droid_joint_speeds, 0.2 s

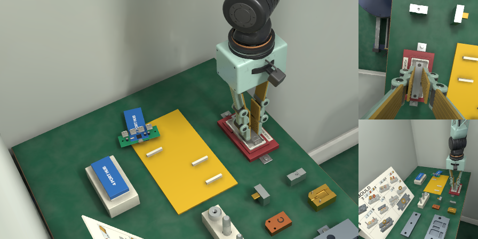R joints 57 41 128 -1 11 34, 350 -497 54, 0 0 -100, 100 0 0, 17. Torso joints 155. Camera 836 198 996, -28 -62 -73, -87 49 -8

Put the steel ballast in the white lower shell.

[-0.01, 0.03, 0.00, 0.00, -0.03, 0.01, 0.95, 0.000]
